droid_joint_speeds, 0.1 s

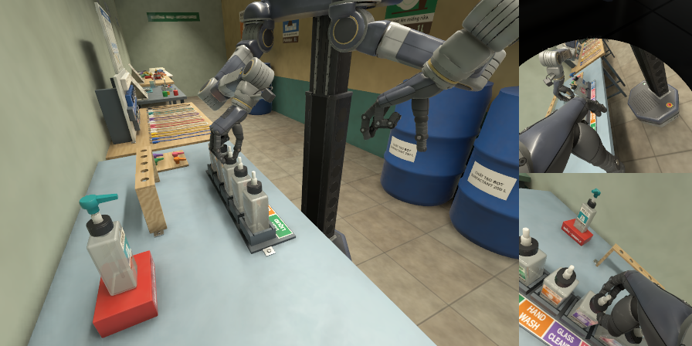R joints -10 55 -70 86 14 -104 85, 445 101 947, 0 0 -100, 99 -16 0, 21, tips 13 30 123, 25 70 125, 6 61 123, -10 43 56, -22 42 51. L joints 106 73 -74 91 111 -115 -97, 242 450 1036, -1 0 -100, 0 100 0, 94, tips 15 8 124, 24 -101 125, 6 -101 125, -10 -40 66, -21 -39 60. Torso joints 629. Base. Camera 759 663 1222, -53 -71 -46, -79 62 -5

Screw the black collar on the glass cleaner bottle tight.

[0.25, -0.05, -0.12, 0.23, 0.07, 0.28, -0.43, 0.75, -0.007, -0.009, 0.003, -0.005, 0.016, 0.002, 0.002, 0.012, 0.001, 0.000, 0.000, 0.000, 0.000, 0.000, 0.000, 0.01, 0.00, 0.00, 0.00, 0.00, 0.00, -0.01, 0.02, 0.000, 0.000, 0.000, 0.000, 0.000, 0.000, 0.000, 0.000, 0.000, 0.000, 0.000, 0.000, 0.000, 0.000, 0.000, 0.000, 0.000, 0.000, 0.00]
